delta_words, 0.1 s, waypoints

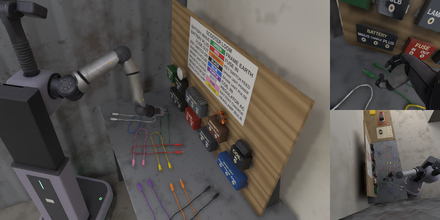R -36 999 1151, -2 82 57, 99 -6 13, 12, tips 14 22 91, 14 57 92, 5 37 62, -8 34 55. Base. Camera 1062, 0 65 76, 100 0 0

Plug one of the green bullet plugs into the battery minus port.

R right 1 down 19 away 1 tipaway 1 cw 3 open 1t500500500i500500500m500500500r500500500 B500500500
